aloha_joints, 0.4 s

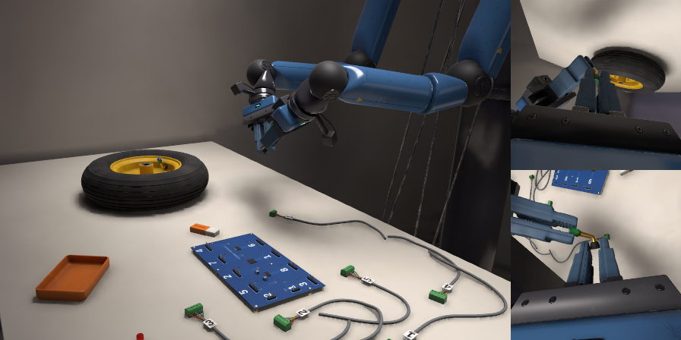R joints -4 11 84 42 -78 147, 551 -33 947, 21 68 -70, 62 -65 -44, 14. L joints -7 12 85 43 -78 -56, 559 7 974, 22 -70 -68, 89 42 -15, 9. Torso joints 800. Base. Camera 992 959 1222, -37 -88 -29, -92 38 2
[-0.120, 0.217, 1.492, 0.757, -1.367, -0.969, 0.10, -0.075, 0.192, 1.461, 0.742, -1.367, 2.563, 0.15, 0.800, 0.000, 0.000, 0.000]

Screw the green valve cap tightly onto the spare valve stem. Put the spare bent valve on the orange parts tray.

[-0.122, 0.216, 1.492, 0.756, -1.362, -1.868, 0.08, -0.074, 0.192, 1.461, 0.742, -1.367, 2.562, 0.00, 0.800, 0.000, 0.000, 0.000]
